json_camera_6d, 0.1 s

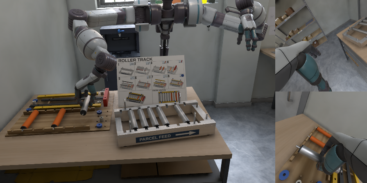R -275 61 1218, -1 91 40, -100 1 -4, 12, tips 21 36 153, 23 82 154, 9 54 83. L 616 -270 1319, 5 91 42, -4 -42 91, 119, tips 21 14 152, 30 -130 154, 6 -130 154. Base. Camera 1512, -5 -91 -42
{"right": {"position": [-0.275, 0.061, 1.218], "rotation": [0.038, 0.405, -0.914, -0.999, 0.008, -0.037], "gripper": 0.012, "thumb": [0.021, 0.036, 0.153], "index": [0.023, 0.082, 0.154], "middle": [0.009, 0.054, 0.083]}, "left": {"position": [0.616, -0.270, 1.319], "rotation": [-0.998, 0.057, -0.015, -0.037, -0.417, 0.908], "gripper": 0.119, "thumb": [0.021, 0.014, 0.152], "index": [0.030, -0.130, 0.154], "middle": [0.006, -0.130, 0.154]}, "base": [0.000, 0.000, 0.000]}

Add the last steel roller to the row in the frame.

{"right": {"position": [-0.263, 0.023, 1.189], "rotation": [0.046, 0.410, -0.911, -0.999, 0.034, -0.036], "gripper": 0.000, "thumb": [0.023, 0.056, 0.146], "index": [0.026, 0.062, 0.149], "middle": [0.009, 0.054, 0.080]}, "left": {"position": [0.616, -0.271, 1.318], "rotation": [-0.998, 0.058, -0.015, -0.037, -0.416, 0.909], "gripper": 0.119, "thumb": [0.021, 0.014, 0.152], "index": [0.030, -0.130, 0.154], "middle": [0.006, -0.130, 0.154]}, "base": [0.000, 0.000, 0.000]}
